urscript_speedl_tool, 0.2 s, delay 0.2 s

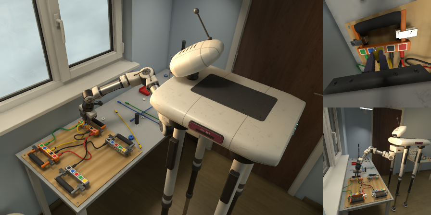R -399 1060 1229, -16 98 13, 78 21 -59, 12. Base. Camera 1155, 4 60 80, 100 -7 0

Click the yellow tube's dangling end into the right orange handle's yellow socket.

speedl(in_tool([-0.047, 0.024, 0.096, 0.00, 0.00, 0.00]), a=5)
rq_move(254)
set_base([0.000, 0.000, 0.00])
